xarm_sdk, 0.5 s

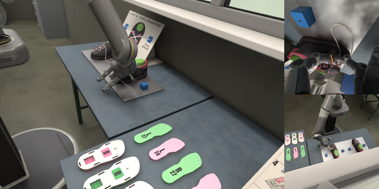R 532 -268 67, 38 52 -77, -92 22 -31, 13, tips 0 -19 158, 30 125 157, 0 17 160, -30 124 157. Base. Camera 50 -923 532, 56 59 -58, 76 -64 9
arm.set_servo_cartesian([531.8, -267.7, 67.1, -157.7, 34.0, -90.4])
arm.set_gripper_position(73)
arm.move_thumb(0.0, -19.3, 157.9)
arm.move_index(30.3, 124.5, 157.2)
arm.move_middle(0.0, 17.0, 159.8)
arm.move_ring(-30.3, 124.4, 157.3)
base.move(0.0, 0.0, 0.0)

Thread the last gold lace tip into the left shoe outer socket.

arm.set_servo_cartesian([532.7, -267.1, 65.6, -157.6, 34.0, -90.4])
arm.set_gripper_position(18)
arm.move_thumb(0.0, -14.3, 157.9)
arm.move_index(30.3, 123.6, 158.1)
arm.move_middle(0.0, 12.0, 159.8)
arm.move_ring(-30.3, 123.7, 158.1)
